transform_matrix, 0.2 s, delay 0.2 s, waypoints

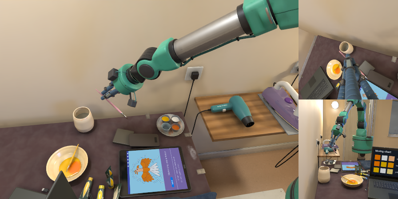R 533 826 267, 34 56 -76, 86 -52 1, 11. Camera -96 777 880, 68 -15 -72, -16 -99 5
matrix: 0.386 0.857 0.342 0.533 0.652 -0.516 0.556 0.826 0.653 0.008 -0.758 0.267; gripper: 0.011

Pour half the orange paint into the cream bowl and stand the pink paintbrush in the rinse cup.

matrix: 0.351 0.864 0.361 0.559 0.604 -0.503 0.618 0.895 0.716 0.001 -0.698 0.265; gripper: 0.000
